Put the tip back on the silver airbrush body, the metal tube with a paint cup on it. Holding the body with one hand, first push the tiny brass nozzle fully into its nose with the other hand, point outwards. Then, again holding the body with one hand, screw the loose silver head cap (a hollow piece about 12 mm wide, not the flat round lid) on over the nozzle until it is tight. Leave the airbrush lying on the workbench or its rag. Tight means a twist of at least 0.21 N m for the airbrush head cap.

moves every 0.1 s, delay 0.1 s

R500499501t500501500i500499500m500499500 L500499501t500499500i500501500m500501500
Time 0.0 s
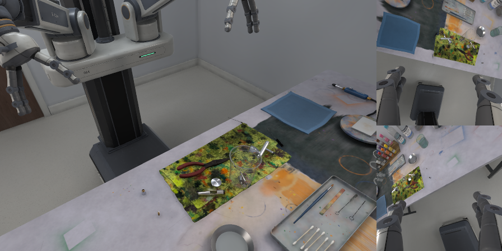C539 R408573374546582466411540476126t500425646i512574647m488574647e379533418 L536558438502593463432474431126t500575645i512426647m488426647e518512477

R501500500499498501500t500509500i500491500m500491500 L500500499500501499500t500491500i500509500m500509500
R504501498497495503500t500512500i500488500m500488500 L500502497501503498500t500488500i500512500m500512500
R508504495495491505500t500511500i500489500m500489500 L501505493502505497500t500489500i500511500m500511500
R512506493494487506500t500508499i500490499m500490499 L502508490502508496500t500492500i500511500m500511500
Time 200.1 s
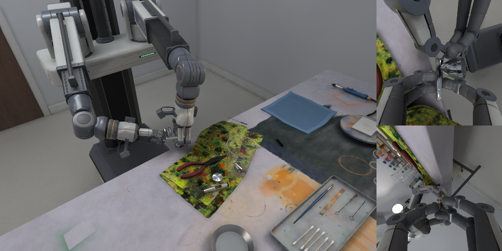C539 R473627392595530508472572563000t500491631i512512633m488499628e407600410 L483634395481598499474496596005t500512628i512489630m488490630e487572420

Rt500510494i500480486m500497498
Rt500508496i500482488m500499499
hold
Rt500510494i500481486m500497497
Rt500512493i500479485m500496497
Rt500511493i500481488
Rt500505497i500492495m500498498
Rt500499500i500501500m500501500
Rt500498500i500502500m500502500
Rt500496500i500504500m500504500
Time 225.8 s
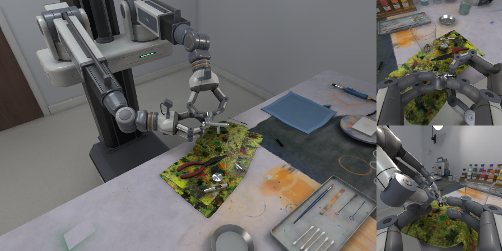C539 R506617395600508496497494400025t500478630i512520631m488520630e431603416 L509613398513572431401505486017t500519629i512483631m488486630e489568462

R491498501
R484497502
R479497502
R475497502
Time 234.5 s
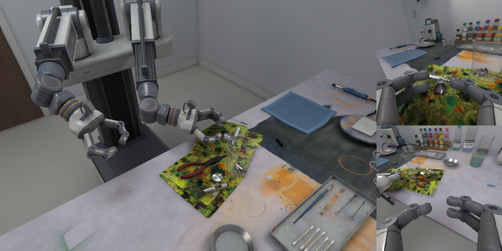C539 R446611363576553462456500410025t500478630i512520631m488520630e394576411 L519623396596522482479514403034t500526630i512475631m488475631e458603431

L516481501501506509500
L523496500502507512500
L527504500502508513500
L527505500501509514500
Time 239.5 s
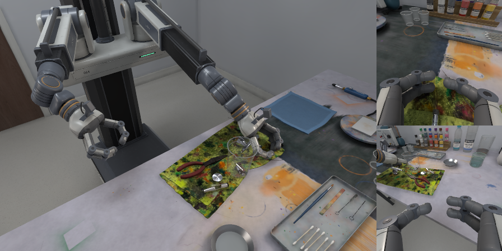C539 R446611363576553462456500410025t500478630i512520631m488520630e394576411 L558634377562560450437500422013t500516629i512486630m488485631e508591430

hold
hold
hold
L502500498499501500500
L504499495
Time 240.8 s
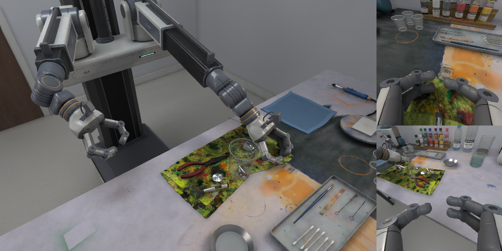C539 R446611363576553462456500410025t500478630i512520631m488520630e394576411 L563634371560559446433500426013t500516629i512486630m488486630e515592426

L500500500
Lm500498501
L500499500t500504500i500496500m500494501
L500496500t500512500i500487500m500483500
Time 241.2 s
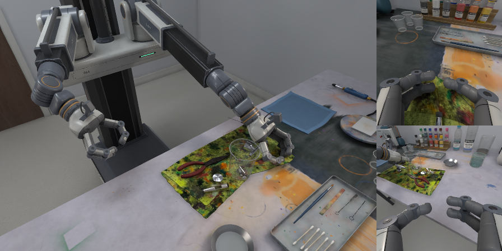C539 R446611363576553462456500410025t500478630i512520631m488520630e394576411 L563634370560559446433500426013t500516629i512486630m488486631e515592425

L500491501t500519503i500480505m500472504
L499484503t500519508i500481508m500472507
L498479505t500513507i500487507m500487507
L498477507t500506504m500499504
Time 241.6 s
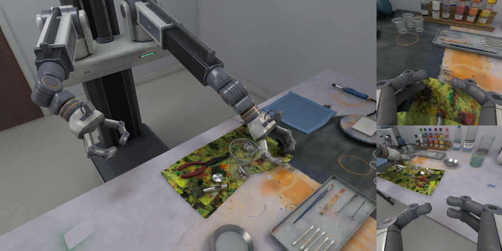C539 R446611363576553462456500410025t500478630i512520631m488520630e394576411 L563632370560559446433500426043t500529631i512472633m488467634e515590426

L498476510
L497470517m500504500
L496464523i500499500
L492467530501499500500t500501500
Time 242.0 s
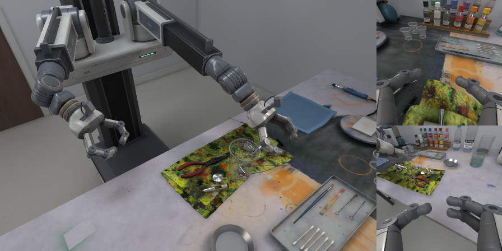C539 R446611363576553462456500410025t500478630i512520631m488520630e394576411 L562621375560559446433500426059t500538637i512463639m488461639e514581430

L487473535
L483480539501498500500
L482484540500498501500
L482485540500498501500
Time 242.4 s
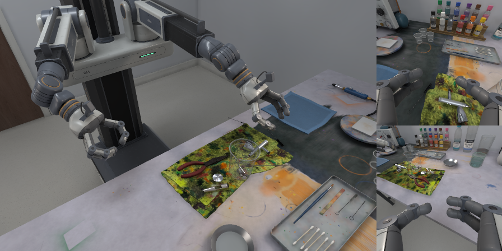C539 R446611363576553462456500410025t500478630i512520631m488520630e394576411 L557610388560560447434500425060t500539637i512462638m488462639e508571443

L482485541501498501500
L482486541501497501500
L482487539
L485489533501498501500
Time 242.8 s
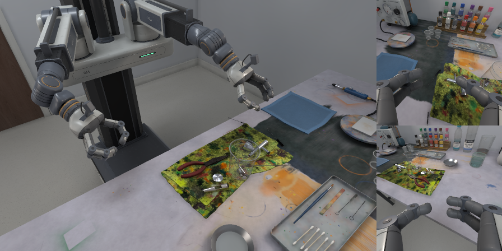C539 R446611363576553462456500410025t500478630i512520631m488520630e394576411 L549604405561561449436500423060t500539637i512462638m488462639e499566458

L490491524
L495495513
hold
hold
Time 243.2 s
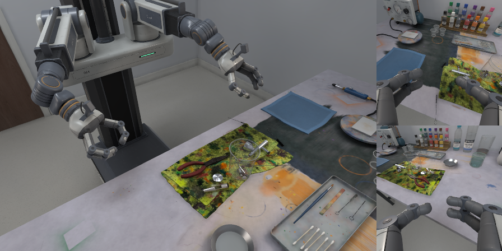C539 R446611363576553462456500410025t500478630i512520631m488520630e394576411 L545601415561562451438500422060t500539637i512462638m488462639e494563467

hold
hold
hold
hold
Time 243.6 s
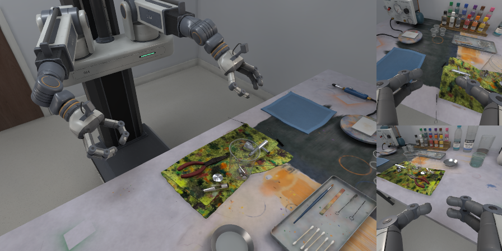C539 R446611363576553462456500410025t500478630i512520631m488520630e394576411 L545601415561562451438500422060t500539637i512462638m488462639e494563467

hold
hold
hold
hold
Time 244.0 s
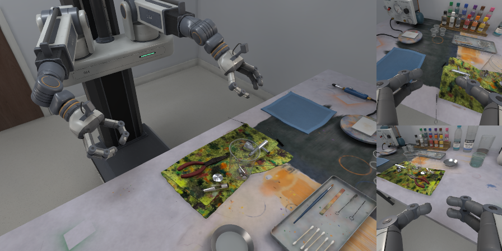C539 R446611363576553462456500410025t500478630i512520631m488520630e394576411 L545601415561562451438500422060t500539637i512462638m488462639e494563467

hold
hold
hold
hold
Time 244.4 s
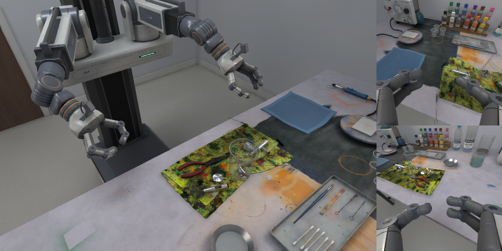C539 R446611363576553462456500410025t500478630i512520631m488520630e394576411 L545601415561562451438500422060t500539637i512462638m488462639e494563467

done
